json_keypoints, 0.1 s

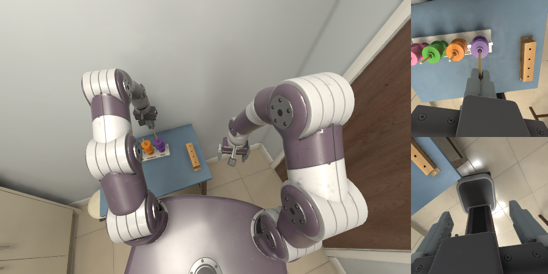R 341 -79 290, 0 0 -100, 0 -100 0, 94. L 503 334 263, 0 0 -100, 6 -100 0, 5. Base. Camera 14 8 922, 56 5 -83, 9 -100 0
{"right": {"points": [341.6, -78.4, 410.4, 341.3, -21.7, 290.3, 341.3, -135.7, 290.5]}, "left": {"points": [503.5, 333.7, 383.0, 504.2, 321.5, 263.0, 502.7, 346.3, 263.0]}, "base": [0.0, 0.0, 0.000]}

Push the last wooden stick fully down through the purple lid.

{"right": {"points": [341.2, -78.7, 410.5, 340.9, -21.9, 290.3, 340.9, -135.9, 290.6]}, "left": {"points": [503.3, 333.1, 357.1, 504.1, 323.5, 237.1, 502.9, 343.5, 237.2]}, "base": [0.1, -0.1, 0.000]}
